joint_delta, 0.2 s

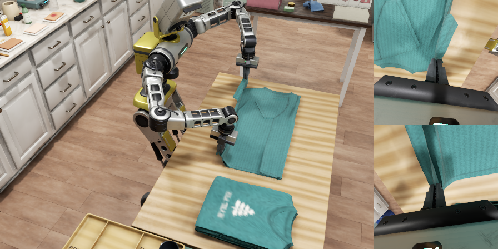R joints 74 62 -82 99 -93 91 -54, 414 -322 880, -14 0 -99, 99 1 -14, 3. L joints 107 48 -108 115 -81 81 -25, 394 181 960, 0 0 -100, -100 -1 0, 2. Torso joints 401. Base. Camera 728 -1497 2048, -29 71 -64, 93 37 -1

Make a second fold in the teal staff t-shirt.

R505463497443513527480497 L485474505433498499461498
